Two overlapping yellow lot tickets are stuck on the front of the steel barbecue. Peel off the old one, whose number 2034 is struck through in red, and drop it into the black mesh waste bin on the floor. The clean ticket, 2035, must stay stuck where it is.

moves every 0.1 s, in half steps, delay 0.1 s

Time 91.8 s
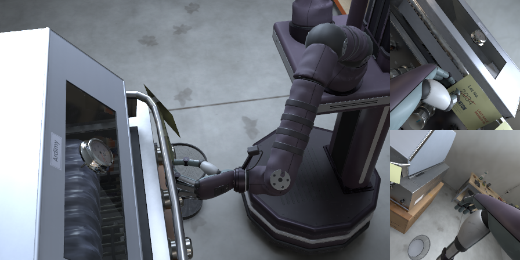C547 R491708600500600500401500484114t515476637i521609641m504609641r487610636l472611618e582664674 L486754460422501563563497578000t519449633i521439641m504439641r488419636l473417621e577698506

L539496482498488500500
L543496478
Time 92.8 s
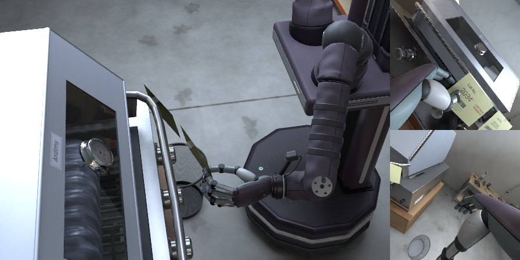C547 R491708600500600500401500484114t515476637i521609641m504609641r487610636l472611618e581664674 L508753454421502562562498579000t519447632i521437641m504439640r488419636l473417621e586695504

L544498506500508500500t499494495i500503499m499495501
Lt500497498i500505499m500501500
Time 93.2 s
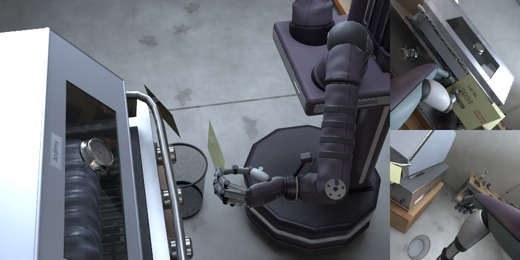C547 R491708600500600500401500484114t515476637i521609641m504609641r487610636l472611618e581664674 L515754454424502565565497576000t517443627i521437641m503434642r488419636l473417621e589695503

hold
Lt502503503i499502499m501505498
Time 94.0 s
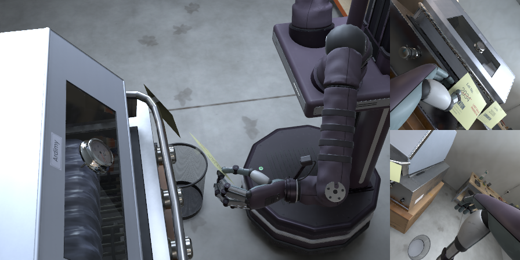C547 R491711600500600500401500484114t515476637i521609641m504609641r487610636l472611618e582666674 L515757454424502565565497576000t521449633i519437640m505443638r488419636l473417621e588697503

R502564502e500556500 L502564502e497562496
R503560504e500556500 L502560502t497499499i500503500m500498500e497560496
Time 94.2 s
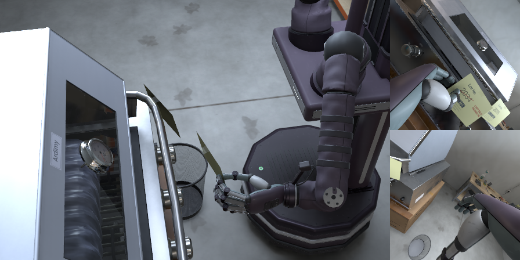C547 R491717600500600500401500484114t515476637i521609641m504609641r487610636l472611618e582671674 L515762454424502565565497576000t520446631i521437640m504438641r488419636l473417621e588702503

R503556504e500556500 L502556502t497500500i500505500e498558498
R503554504e500556500 L502554502m500501499e500556500
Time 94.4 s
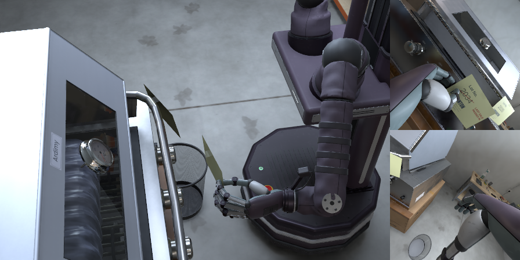C547 R491721600500600500401500484114t515476637i521609641m504609641r487610636l472611618e582675674 L515767454424502565565497576000t518446631i521437641m504437641r488419636l473417621e588707503

R502554502e500556498 L500552502i500506500m501503499e500556500
R500554502e500556498 L500552502t501498500i500505499m501505498e500556500
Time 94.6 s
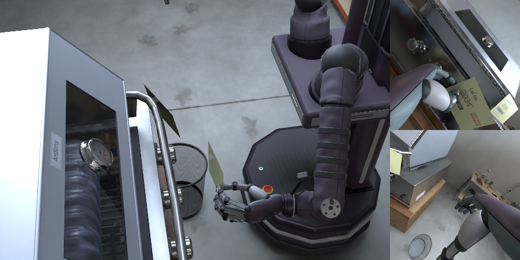C547 R491726600500600500401500484114t515476637i521609641m504609641r487610636l472611618e582679674 L516772454424502565565497576000t517447631i521439641m504436641r488419636l473417621e588711503

R500554502e498556498 L500550502t502497500i499505498m501507498e500556500
R503554504e498556500 L503552504e500556500
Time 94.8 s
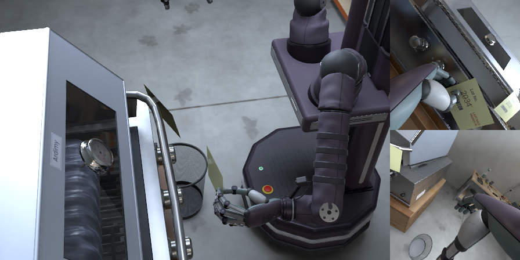C547 R491730600500600500401500484114t515476637i521609641m504609641r487610636l472611618e582684674 L515776454424502565565497576000t517448632i521439642m505438641r488419636l473417621e588716503

R503554504e500556500 L503552504e500556500
R503552504e500556500 L503552504t501497497i500499499m498499500e500556500
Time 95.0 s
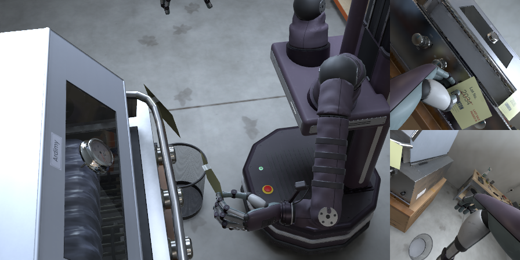C547 R491735600500600500401500484114t515476637i521609641m504609641r487610636l472611618e582688674 L515781454424502565565497576000t518448633i521439641m505440640r488419636l473417621e588720503

R502552502e500556498 L500552502t501494495i501497499m497497500e500556500
R502546502e500556498 L500546502t501493494i501497499m497496500e500552502
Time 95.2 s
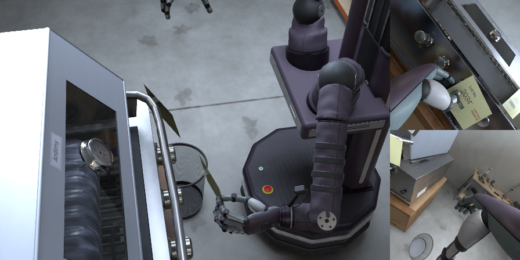C547 R491739600500600500401500484114t515476637i521609641m504609641r487610636l472611618e582693674 L516785454424502565565497576000t519447632i521437641m504439641r488419636l473417621e588725503

R502536502e499550496 L500534502t501493495i501500499m499498500e503544506
R501520504 Lt500496498i500505499m501501500
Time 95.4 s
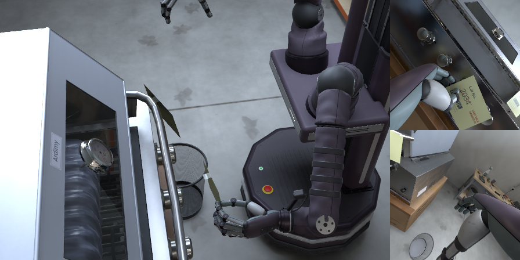C547 R491743600500600500401500484114t515476637i521609641m504609641r487610636l472611618e582697674 L515789454424502565565497576000t519444628i522434641m502436641r487419636l473417621e588729503

Lt499500502i499508499m503504500
hold
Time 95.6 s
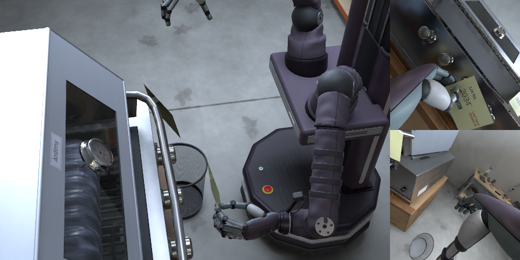C547 R491745600500600500401500484114t515476637i521609641m504609641r487610636l472611618e582701674 L515791454424502565565497576000t520443628i522435641m503435641r487419636l473417621e588732503

L502500502t499504504i499504500m501504499
Lt500504503i499505499m500506497
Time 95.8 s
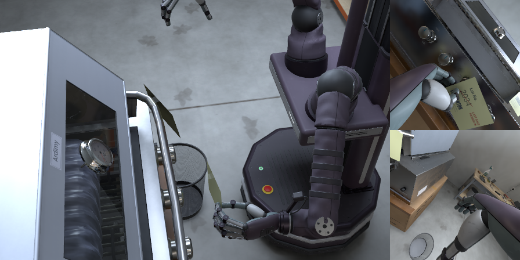C547 R491745600500600500401500484114t515476637i521609641m504609641r487610636l472611618e582701673 L515791454424502565565497576000t519445631i521437641m504436642r487419636l473417621e588732503

R502500502 Lt500504502i499506498m500507496
Lt501501500
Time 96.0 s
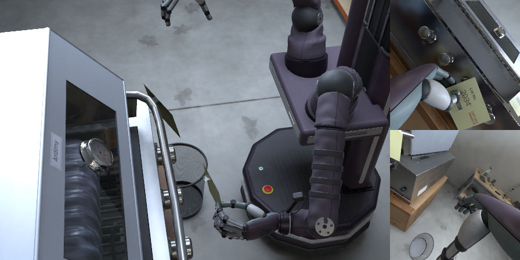C547 R491745600500600500401500484114t515476637i521609641m504609641r487610636l472611618e582701673 L515791454424502565565497576000t518449633i521438641m504439640r487419636l473417621e588732503

L503500506t501496498i499504498
L502508520t501492495i500503498m499499500
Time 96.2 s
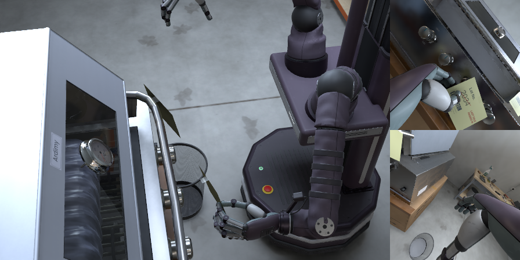C547 R491745600500600500401500484114t515476637i521609641m504609641r487610636l472611618e582701673 L515791454424502565565497576000t519451633i521440641m504442639r487419636l473417621e588732503

L501520538500502500500
L500538567500504500500
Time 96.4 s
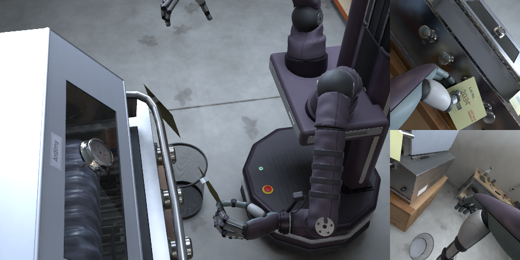C547 R491745600500600500401500484114t515476637i521609641m504609641r487610636l472611618e582701673 L516792455424502565565497576000t519449632i520439640m504440639r487419636l473417621e588732503

L501554591500506500500
L501566612500506500500
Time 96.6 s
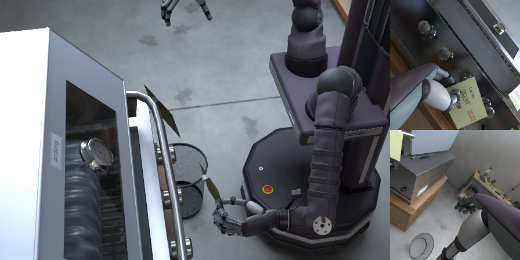C547 R491745600500600500401500484114t515476637i521609641m504609641r487610636l472611618e582701673 L515795461425502566566497575000t519447631i521438640m503439639r487419636l473417621e588732504

L501572624500506500500
L500576628498508500500
